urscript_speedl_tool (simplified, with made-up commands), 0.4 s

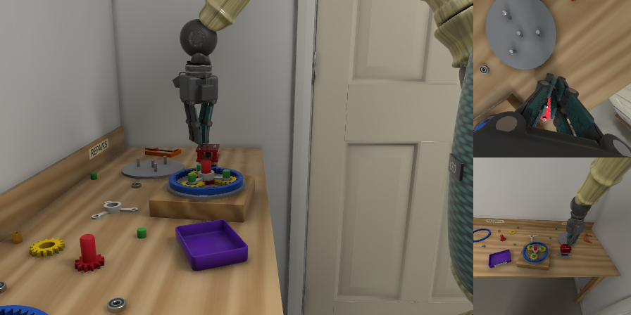R -94 199 986, -3 100 5, 86 0 52, 7. Camera 295, 0 25 97, 100 0 0

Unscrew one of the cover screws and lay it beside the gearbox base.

speedl(in_tool([0.000, -0.003, -0.001, 0.01, 0.00, -0.22]), a=5)
rq_move(255)
